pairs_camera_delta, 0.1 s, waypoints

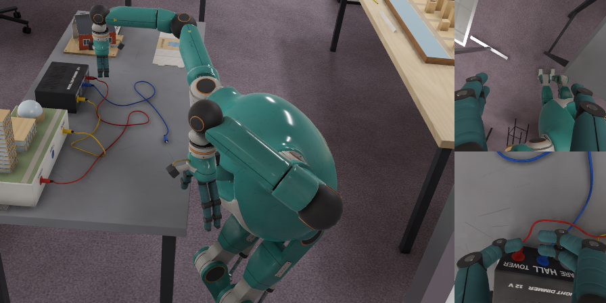R -471 -294 2068, -9 80 59, 25 59 -77, 20, tips 0 -19 130, 12 18 131, -12 18 130. L -67 119 1261, -10 81 58, -47 -55 69, 126, tips 0 75 145, 12 -74 147, -12 -74 147. Base. Camera 1951, 10 -81 -58

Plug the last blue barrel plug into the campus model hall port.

R: position x=+51 y=+25 z=-44 rotation rx=+1.9 ry=-20.0 rz=-14.5 grip=+1 thumb thumb_x=+0 thumb_y=-1 thumb_z=+0 index index_x=+0 index_y=+1 index_z=+0 middle middle_x=+0 middle_y=+0 middle_z=+0 | L: position x=+0 y=+0 z=+0 | base forward=+0 left=+0 turn_left=+0.0
